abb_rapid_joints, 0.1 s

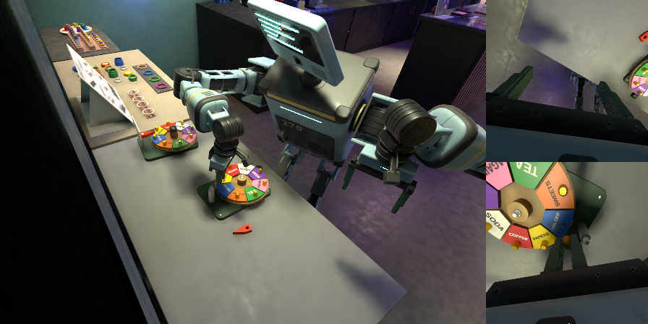R joints 134 24 -95 97 -83 95 -34, 516 -98 104, 3 -12 -99, 96 29 -1, 14. L joints 152 59 -88 103 -68 112 -131, 457 329 265, 0 0 -100, 0 -100 0, 110. Torso joints 319. Base. Camera 1009 329 740, -62 -43 -65, -60 80 5
T_ROB_R: MoveAbsJ [134.5,23.6,-94.9,96.7,-83.2,94.7,-34.3], vmax, fine, tool0;
T_ROB_R: g_MoveTo 13.6;
T_ROB_L: MoveAbsJ [151.7,58.8,-88.0,103.1,-68.3,112.0,-131.2], vmax, fine, tool0;
T_ROB_L: g_MoveTo 110.0;
Set_torso [318.8];
Set_base [0.0,0.0,0.0];

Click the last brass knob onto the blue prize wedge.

T_ROB_R: MoveAbsJ [132.5,23.0,-96.0,98.1,-85.2,93.1,-32.8], vmax, fine, tool0;
T_ROB_R: g_MoveTo 6.5;
T_ROB_L: MoveAbsJ [151.7,58.9,-88.0,103.2,-68.2,112.0,-131.2], vmax, fine, tool0;
